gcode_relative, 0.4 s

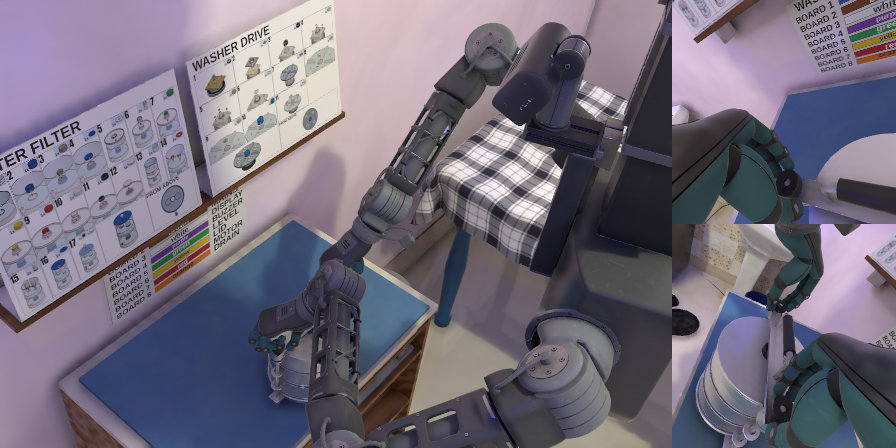R 466 -91 198, 0 0 -100, 62 78 0, 30, tips 15 25 124, 24 69 126, 7 70 125, -10 40 66. L 524 91 198, 0 -1 -100, -92 -39 0, 30, tips 15 -25 125, 23 -69 126, 7 -70 125, -10 -40 66. Base. Camera 156 933 1390, 23 -69 -68, -93 -37 7

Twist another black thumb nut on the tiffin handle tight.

T1 G91 G1 X1.1 Y0.2 Z0.6 A-0.1 B-0.3 C5.2 S29.8
T2 G91 G1 X-0.2 Y0.5 Z0.1 A0.2 B-0.1 C4.5 S30.0
